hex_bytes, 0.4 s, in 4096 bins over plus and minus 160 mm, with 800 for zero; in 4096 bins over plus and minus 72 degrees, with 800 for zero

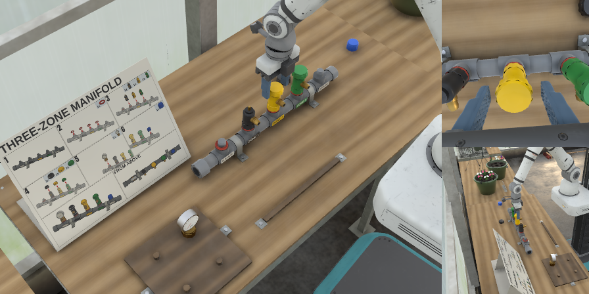R 140 1080 1040, 1 100 0, 74 0 68, 60. Base. Camera 1228, 0 79 61, 100 0 0

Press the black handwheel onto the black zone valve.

93A9EB6927FF80474874A800800800
